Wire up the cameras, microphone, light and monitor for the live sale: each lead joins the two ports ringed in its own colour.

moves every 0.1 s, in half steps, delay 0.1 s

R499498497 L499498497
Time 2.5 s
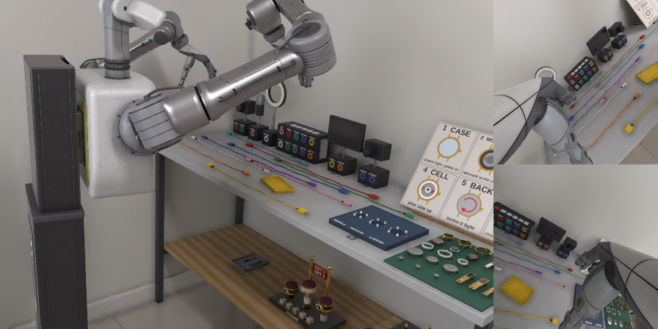C519 R536572648500600500591500542104t509490633i525612635m507613635r489613631e539536555 L462592734500600500409500458104t509510633i525388635m506387635r489387631e367592728

Li499500500m500502500
Li497500500m499521498r499511501
Li494500500m499547484r499545493
Li493500500m500558458r500563468
Lm501540454r501553444
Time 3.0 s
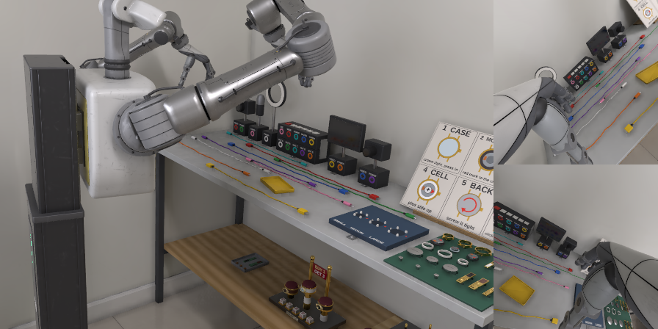C519 R536572648500600500591500542104t509490633i525612635m507613635r489613631e539536555 L462592734500600500409500458082t509510633i519388634m505437617r487433622e367591728

Lm501516468r502523451
Lm501504488
Lm500501493r500500492
Lr500500497
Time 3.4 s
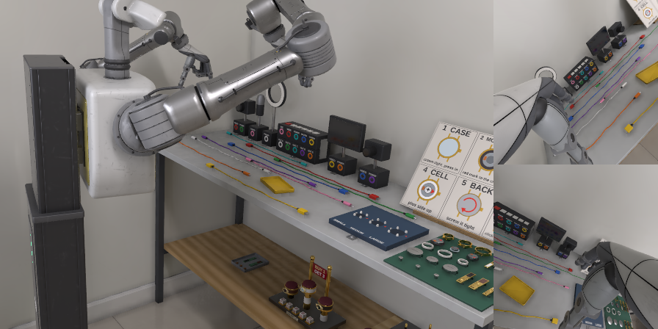C519 R536572648500600500591500542104t509490633i525612635m507613635r489613631e539536555 L462592734500600500409500458073t509510633i517389635m507453582r489457572e367591728

Ri499500500m500498500
Ri497500500m499479498r500489501
Ri494500500m498453484r499455493
Ri493500499m500442458r499437468
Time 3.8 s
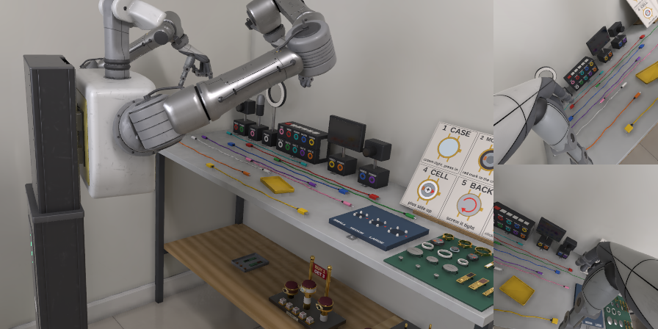C519 R536572648500600500591500542093t509490633i522612635m505587632r488595632e539536555 L462592734500600500409500458073t509510633i517389635m506453581r489457571e367591728

Rm501459454r500448443
Rm502483468r500477450
Rr501495477
Rm500499494r501500493
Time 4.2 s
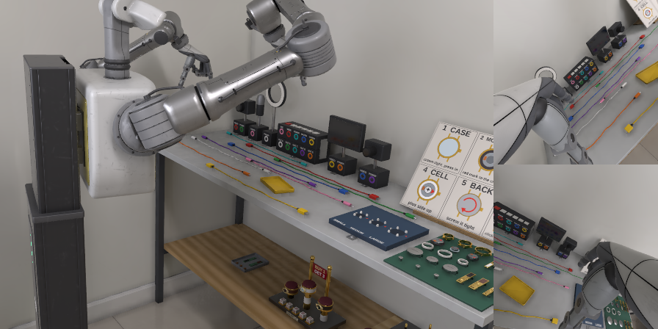C519 R536572648500600500591500542073t509490633i517612634m507547585r488543574e539536555 L462592734500600500409500458073t509510633i517389635m506453581r489457571e367591728

Rm500500495r501500497
hold
L501496498
L509492503505498498500
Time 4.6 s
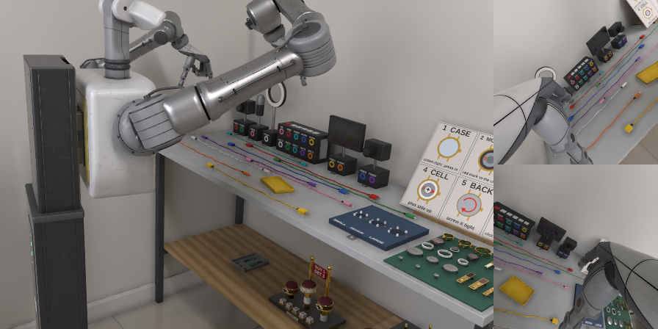C519 R536572648500600500591500542073t509490633i517612634m507547580r489543571e539536555 L462592734500600500409500458073t509510633i517389635m506453581r489457571e367591728

L528486516513494494500e503466503
L549480529523490489500e502442501
R499498496 L564472541532488486500e504422499
L577462547542492483500e508406496
